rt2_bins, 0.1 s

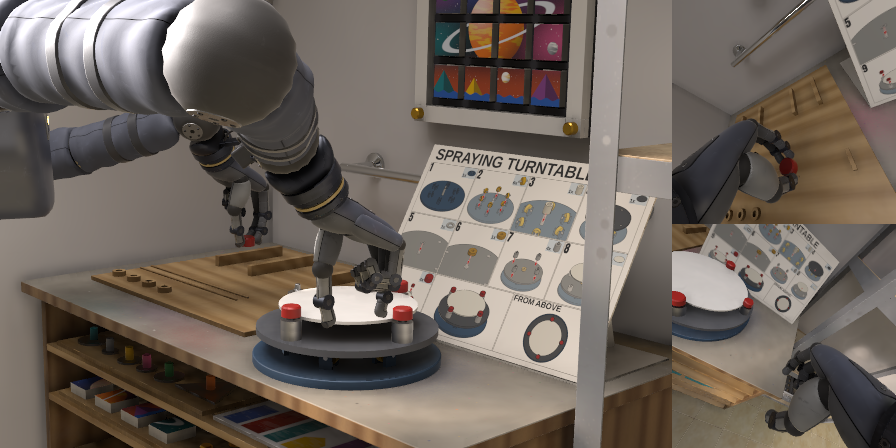R 430 -215 151, 0 0 -100, 97 25 0, 36, tips 15 12 124, 15 81 125, 6 43 75, -10 40 66, -22 39 59. L 470 353 122, -1 0 -100, -80 -61 1, 19, tips 15 -29 124, 25 -61 126, 6 -63 125, -10 -41 57, -22 -41 51. Base. Camera 5 -1280 461, 35 92 -18, 94 -35 1

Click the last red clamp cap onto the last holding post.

0 128 128 128 128 128 128 160 128 128 128 128 128 128 128 128 128 128 128 128 128 128 128 132 112 129 128 128 114 245 128 128 128 128 128 128 128 128 128 128 127 127 128 128 128 128 128 128
